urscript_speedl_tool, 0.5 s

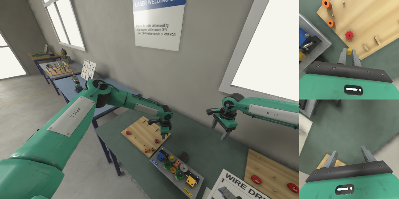R 393 496 415, 1 100 0, -11 0 99, 78. L 93 616 480, 1 100 0, 4 0 100, 17. Base. Camera 686, 0 55 84, 100 0 0

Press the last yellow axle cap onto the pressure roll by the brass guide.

speedl(in_tool([0.000, -0.001, 0.000, 0.00, 0.00, 0.00]), a=5) # right
rq_move(74) # right
speedl(in_tool([-0.097, -0.202, -0.063, 0.01, 0.00, 0.00]), a=5) # left
rq_move(234) # left
set_base([0.000, 0.000, 0.000])
